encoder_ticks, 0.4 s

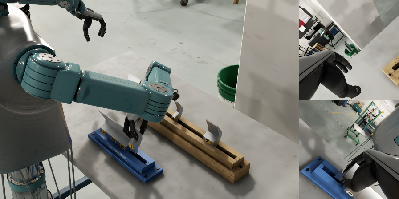R joints 67 25 -88 80 97 -101 -130, 356 -159 119, -1 0 -100, -99 -11 1, 11, tips 15 32 124, 21 57 125, 4 58 125. L joints 62 70 -68 112 49 -64 54, 486 356 243, 0 0 -100, -99 -12 0, 50, tips 15 -14 124, 21 -79 125, 4 -79 125. Torso joints 457. Base. Camera -308 -1203 1111, 47 68 -57, 82 -57 -1
2805,2336,1044,2962,3151,894,573,11,15,32,124,21,57,125,4,58,125,2756,2847,1276,3321,2609,1322,2662,50,15,-14,124,21,-79,125,4,-79,125,457,0,0,2048

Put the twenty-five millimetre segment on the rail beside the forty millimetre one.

2797,2334,1049,2944,3159,896,557,0,17,50,118,20,45,120,4,53,122,2756,2848,1276,3322,2609,1322,2663,50,15,-14,124,22,-79,125,4,-79,125,457,0,0,2048
